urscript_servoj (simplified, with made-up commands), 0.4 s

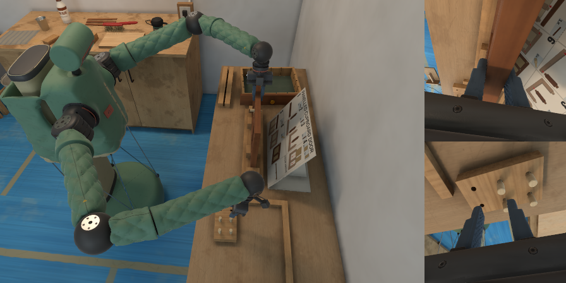R joints 107 63 -108 91 106 -100 -148, 756 -514 106, -27 3 -96, -8 -100 -1, 34. L joints 108 23 -94 79 -65 83 -39, 875 -29 271, -2 -27 -96, 100 -8 0, 24. Torso joints 499. Base. Camera 721 -1030 1096, -4 66 -75, 100 3 -3
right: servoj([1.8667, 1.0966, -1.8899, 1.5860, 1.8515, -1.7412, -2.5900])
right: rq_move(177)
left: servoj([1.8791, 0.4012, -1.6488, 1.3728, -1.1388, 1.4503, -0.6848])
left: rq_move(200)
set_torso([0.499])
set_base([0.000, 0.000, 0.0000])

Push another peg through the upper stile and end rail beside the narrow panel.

right: servoj([1.8526, 1.0961, -1.8961, 1.5632, 1.8490, -1.7633, -2.6084])
left: servoj([1.8786, 0.4019, -1.6508, 1.3763, -1.1427, 1.4467, -0.6824])
left: rq_move(255)
set_base([0.000, 0.000, 0.0004])
